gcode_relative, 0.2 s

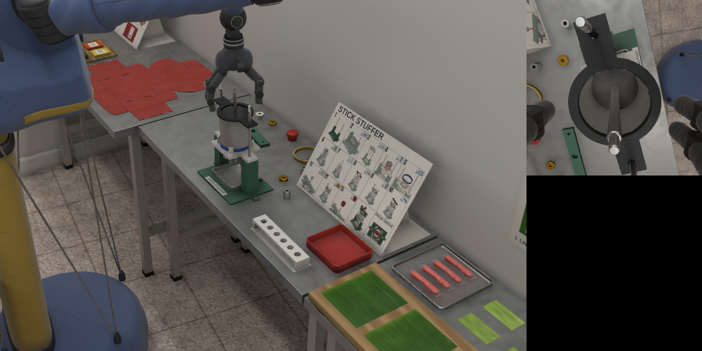R 579 -211 294, 0 -2 -100, -98 22 -1, 123, tips 0 -74 177, 15 72 178, -15 71 178. Base. Camera -200 -2009 1330, 36 75 -56, 90 -43 1

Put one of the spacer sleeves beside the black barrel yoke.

G91 G1 X-0.3 Y-17.9 Z10.6 A0.0 B0.0 C0.0 S99.7
M100 (thumb) 0.0 15.7 0.1
M100 (index) 0.0 -11.4 0.1
M100 (middle) 0.0 -11.2 0.1
